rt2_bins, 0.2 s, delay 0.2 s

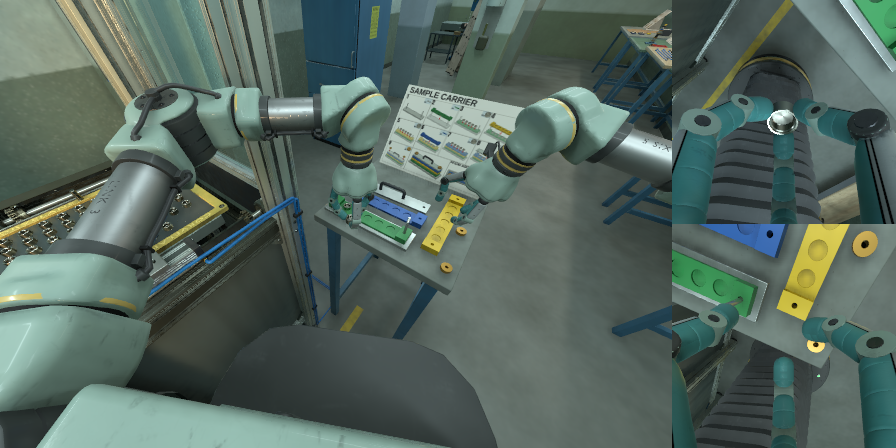R 531 -221 160, 20 18 -96, -60 -76 -27, 48, tips 0 -47 147, 21 12 147, -21 12 147. L 478 26 154, -1 1 -100, 70 -72 -1, 20, tips 0 17 146, 16 -9 146, -16 -10 146. Base. Head 8 47. Camera 106 10 532, 67 10 -73, 14 -99 0

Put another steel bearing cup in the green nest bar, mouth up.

0 128 128 128 128 128 128 169 128 128 128 128 128 128 128 128 128 150 100 109 128 128 115 245 128 128 128 128 128 128 128 128 128 128 128 128 128 128
